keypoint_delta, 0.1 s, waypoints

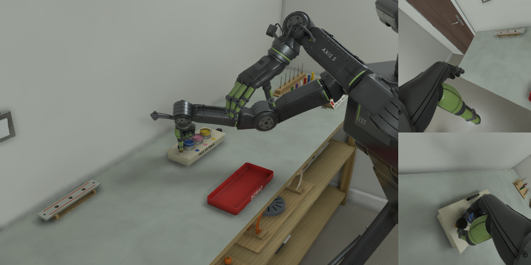R -68 814 1463, 0 100 1, 4 -1 100, 10, tips 13 29 124, 15 65 125, 6 43 70, -9 40 62, -21 40 56. L 131 434 974, 0 100 0, 95 0 31, 96, tips 15 12 123, 21 -106 124, 4 -106 125, -13 -107 122, -28 -104 102. Base. Camera 885, 0 46 89, 100 0 0

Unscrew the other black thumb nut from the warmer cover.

R500499500500500510499500490t503513497i501489497m500500499r500500499l500500500 L500500501500500499500500499 B500500500
